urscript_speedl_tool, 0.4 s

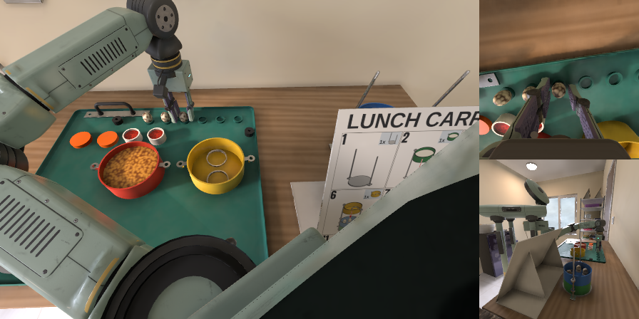R -161 405 443, 0 100 -1, 99 0 -13, 33. Base. Head -33 55. Camera 437, 0 82 57, 100 0 0

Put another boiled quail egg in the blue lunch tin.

speedl(in_tool([0.000, 0.000, 0.000, 0.00, 0.00, 0.02]), a=5)
rq_move(211)
set_base([0.000, 0.000, 0.000])
set_head([0.00, 0.00])
